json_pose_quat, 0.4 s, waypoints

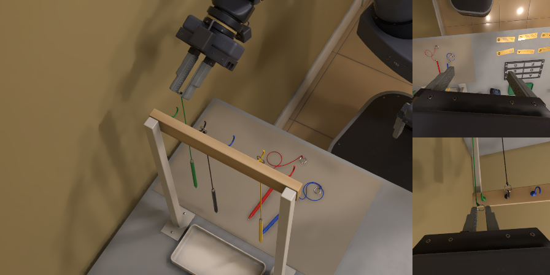R 773 -234 493, 87 2 -50, -3 100 0, 17. L 504 140 326, 0 0 -100, 0 100 0, 110. Camera 1180 263 1422, -33 -37 -87, -66 75 -6
{"right": {"position": [0.773, -0.234, 0.493], "rotation": [0.501, -0.012, 0.865, 0.007], "gripper": 0.017}, "left": {"position": [0.504, 0.140, 0.326], "rotation": [0.001, 0.000, -1.000, 0.000], "gripper": 0.110}}

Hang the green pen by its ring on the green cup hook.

{"right": {"position": [0.778, -0.233, 0.492], "rotation": [0.502, -0.012, 0.865, 0.008], "gripper": 0.013}, "left": {"rotation": [0.000, 0.000, -1.000, 0.000]}}
